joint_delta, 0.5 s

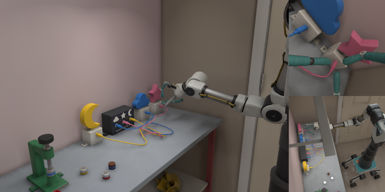R joints 5 20 1 96 2 -47 84, 677 -464 86, 82 -20 -54, 2 -92 39, 29, tips 0 -21 168, 18 10 168, -18 10 167. Torso joints 472. Base. Camera 36 719 520, 52 -81 -29, -85 -53 -2

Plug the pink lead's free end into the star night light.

R487497434683503288504534t500483530i515508530m486508530 B500500500
